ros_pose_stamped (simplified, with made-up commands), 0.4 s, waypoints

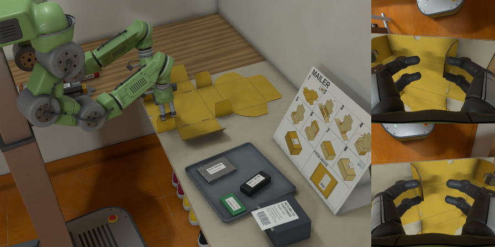R 421 -48 76, 4 31 -95, 12 94 31, 48, tips 19 -32 133, 18 32 131, -18 31 131, -18 -32 131. L 442 105 73, -3 -29 -96, 12 95 -29, 47, tips 19 32 131, 18 -32 131, -18 -32 131, -18 33 131. Base. Camera -62 -1528 1134, 29 75 -59, 90 -42 -10
right_pose: {position: {x: 0.4209, y: -0.0483, z: 0.0765}, orientation: {x: 0.061, y: 0.986, z: 0.156, w: 0.011}}
right_gripper: {position: 0.0484}
right_thumb: {thumb_x: 0.0189, thumb_y: -0.0325, thumb_z: 0.1326}
right_index: {index_x: 0.0184, index_y: 0.0319, index_z: 0.1307}
right_middle: {middle_x: -0.0184, middle_y: 0.0315, middle_z: 0.1306}
right_ring: {ring_x: -0.0184, ring_y: -0.0320, ring_z: 0.1307}
left_pose: {position: {x: 0.4416, y: 0.1048, z: 0.0734}, orientation: {x: -0.063, y: -0.987, z: 0.148, w: 0.007}}
left_gripper: {position: 0.0475}
left_thumb: {thumb_x: 0.0186, thumb_y: 0.0320, thumb_z: 0.1306}
left_index: {index_x: 0.0184, index_y: -0.0315, index_z: 0.1306}
left_middle: {middle_x: -0.0184, middle_y: -0.0317, middle_z: 0.1308}
left_ring: {ring_x: -0.0184, ring_y: 0.0326, ring_z: 0.1306}
base: {forward: 0.0000, left: 0.0000, turn_left: 0.000}

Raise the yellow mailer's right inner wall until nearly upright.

right_pose: {position: {x: 0.4564, y: -0.1267, z: 0.1129}, orientation: {x: 0.063, y: 0.993, z: 0.097, w: 0.006}}
right_thumb: {thumb_x: 0.0189, thumb_y: -0.0322, thumb_z: 0.1312}
right_index: {index_x: 0.0184, index_y: 0.0320, index_z: 0.1306}
right_middle: {middle_x: -0.0184, middle_y: 0.0315, middle_z: 0.1305}
right_ring: {ring_x: -0.0184, ring_y: -0.0321, ring_z: 0.1310}
left_pose: {position: {x: 0.4979, y: 0.0685, z: 0.1141}, orientation: {x: -0.066, y: -0.997, z: 0.016, w: 0.030}}
left_thumb: {thumb_x: 0.0187, thumb_y: 0.0322, thumb_z: 0.1313}
left_index: {index_x: 0.0184, index_y: -0.0316, index_z: 0.1305}
left_middle: {middle_x: -0.0184, middle_y: -0.0318, middle_z: 0.1307}
left_ring: {ring_x: -0.0184, ring_y: 0.0327, ring_z: 0.1303}
